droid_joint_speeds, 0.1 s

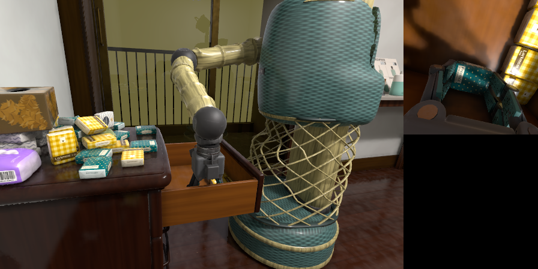R joints 81 -17 69 81 -96 -71 2, 496 415 516, 0 -1 -100, -99 -15 0, 66. Torso joints 452. Base. Camera 580 924 872, -12 -95 -29, -99 12 3

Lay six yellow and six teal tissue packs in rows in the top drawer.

[-0.03, -0.01, -0.06, -0.03, -0.04, 0.09, 0.00, 0.29, 0.000, 0.000, 0.000, 0.00]
